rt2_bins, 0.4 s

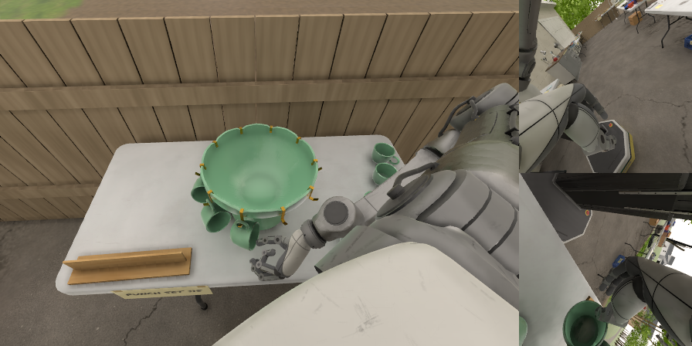R 295 -187 130, 78 39 -49, -59 72 -35, 31, tips 15 27 134, 26 74 136, 7 74 135, -11 44 71. L 484 299 353, 0 0 -100, 93 -37 0, 21, tips 14 -25 134, 16 -76 135, 7 -47 80, -11 -43 71. Base. Head -38 50. Camera 115 -48 727, 50 -39 -77, -61 -79 0

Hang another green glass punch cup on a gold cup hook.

0 96 72 130 101 136 92 179 128 128 128 128 128 128 128 128 128 128 128 128 128 128 128 128 128 128 205 128 128 128 128 128 128 128 128 128 128 128 128 128 128 128 128 128
